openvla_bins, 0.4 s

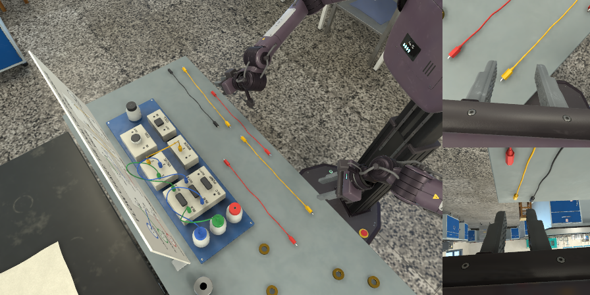R -2 -256 1244, -54 -16 83, -72 59 -36, 23. L 310 126 977, -53 32 78, 25 -82 51, 46. Base. Camera 1046, 1 -52 -85

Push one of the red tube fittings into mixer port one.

113 142 187 128 140 147 54 128 128 128 128 128 128 107 128 128 128
